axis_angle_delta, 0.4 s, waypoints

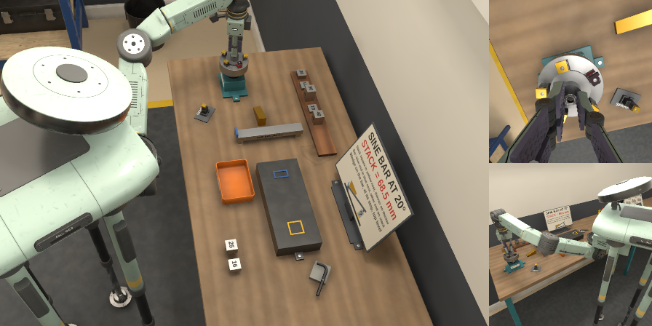R 764 249 170, 0 0 -100, -69 -72 0, 14. Base. Camera -78 -749 1329, 40 43 -81, 78 -62 6

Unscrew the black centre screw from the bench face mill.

position: 0.0 0.0 0.0; rotation: 0.00 0.01 1.00 3.1; gripper: 2.9
base: 0.0 0.0 0.0
